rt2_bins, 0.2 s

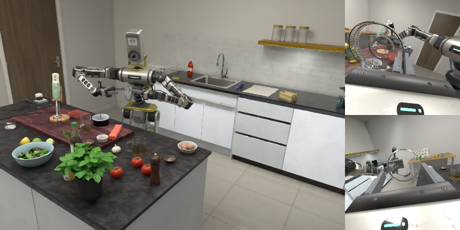R 419 8 271, 2 99 15, 100 -2 0, 96. L 361 100 262, 0 -99 10, -100 0 1, 6. Base. Camera 2198 851 831, -91 -22 -36, -25 97 3

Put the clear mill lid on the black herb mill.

0 128 130 127 128 128 128 33 128 128 128 128 128 128 255 128 128 128
